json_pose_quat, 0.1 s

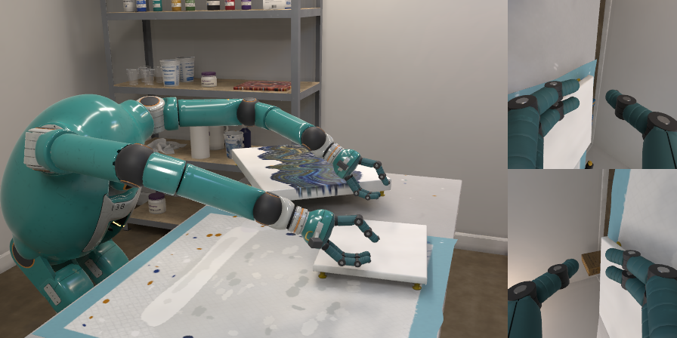R 881 -155 889, 92 21 -34, -34 -7 -94, 30, tips 0 -24 145, 12 23 147, -12 23 146. L 839 224 898, 85 -8 -52, 53 3 85, 30, tips 0 24 146, 12 -23 147, -12 -23 147. Camera 1076 -1248 1404, -37 88 -29, 92 38 -2
{"right": {"position": [0.881, -0.155, 0.889], "rotation": [0.450, -0.639, 0.513, -0.355], "gripper": 0.030, "thumb": [0.000, -0.024, 0.145], "index": [0.012, 0.023, 0.147], "middle": [-0.012, 0.023, 0.146]}, "left": {"position": [0.839, 0.224, 0.898], "rotation": [0.373, 0.622, 0.613, 0.315], "gripper": 0.030, "thumb": [0.000, 0.024, 0.146], "index": [0.012, -0.023, 0.147], "middle": [-0.012, -0.023, 0.147]}}

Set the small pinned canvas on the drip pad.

{"right": {"position": [0.889, -0.168, 0.877], "rotation": [0.442, -0.628, 0.529, -0.361], "index": [0.012, 0.023, 0.146]}, "left": {"position": [0.849, 0.208, 0.872], "rotation": [0.358, 0.625, 0.629, 0.293], "gripper": 0.029, "middle": [-0.012, -0.022, 0.147]}}
